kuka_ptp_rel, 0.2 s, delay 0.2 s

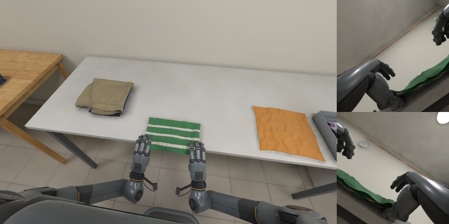R joints 19 26 -89 59 -99 -98 148, 429 -57 820, 98 14 -12, 12 2 99, 59, tips 17 11 124, 27 85 125, 6 87 124, -16 83 121. L joints 6 35 -70 65 -112 -93 153, 426 150 824, 99 -6 -11, -11 2 -99, 61, tips 17 -9 124, 27 -86 125, 6 -88 125, -16 -84 121. Torso joints 716. Base. Head 9 52. Camera 125 11 1464, 61 9 -78, 15 -99 0

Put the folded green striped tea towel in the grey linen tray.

R: PTP_REL {A1 0.13, A2 0.56, A3 -0.21, A4 1.08, A5 0.38, A6 0.34, A7 -0.51}
R: GRIP(50.1)
R: SET_thumb({thumb_x 0.2, thumb_y 1.3, thumb_z -0.4})
R: SET_index({index_x -0.4, index_y -1.6, index_z 0.0})
R: SET_middle({middle_x 0.0, middle_y -3.5, middle_z 0.0})
R: SET_ring({ring_x -0.5, ring_y -0.7, ring_z 0.0})
L: PTP_REL {A1 -0.18, A2 0.46, A3 0.01, A4 0.99, A5 0.18, A6 0.31, A7 -0.43}
L: GRIP(52.3)
L: SET_thumb({thumb_x -1.0, thumb_y -0.2, thumb_z 0.0})
L: SET_index({index_x -0.3, index_y -1.2, index_z 0.0})
L: SET_middle({middle_x 0.0, middle_y -1.0, middle_z 0.0})
L: SET_ring({ring_x 0.2, ring_y 1.7, ring_z 0.0})
